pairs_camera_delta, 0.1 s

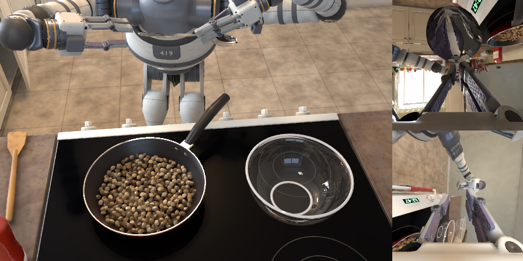R -176 -225 965, 86 -11 51, 27 -73 -63, 36. L 17 -248 1041, -87 47 15, 25 68 -69, 7. Camera 781, 0 -70 -71

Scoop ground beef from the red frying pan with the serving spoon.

R: position x=+7 y=-1 z=+3 rotation rx=-0.5 ry=+0.0 rz=+0.0 | L: position x=+0 y=+0 z=+0 grip=-7
